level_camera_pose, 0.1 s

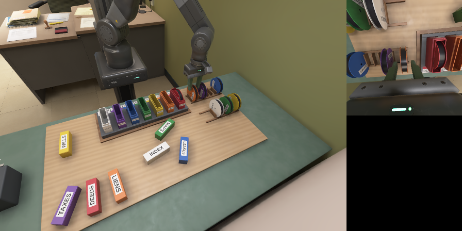R 122 479 616, -1 100 0, -90 -1 -43, 36. Base. Camera 575, 3 75 66, 100 -4 0
R531620404499600500410499457036 B500500500

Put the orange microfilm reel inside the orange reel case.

R531621404500600500410500457015
